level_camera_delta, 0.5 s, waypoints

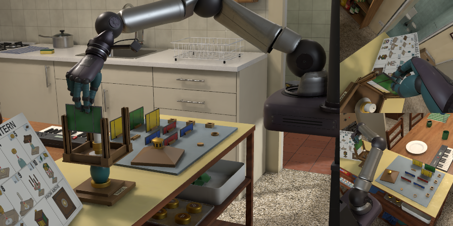R -231 328 1320, -14 99 2, -39 -4 -92, 0, tips 15 39 124, 23 53 125, 6 53 125, -10 43 56, -22 42 51. Base. Camera 1460, -1 26 97, 100 3 0

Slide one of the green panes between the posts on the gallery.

R500562500500500500500t501516494i498491496m500493496r500499500l501499501
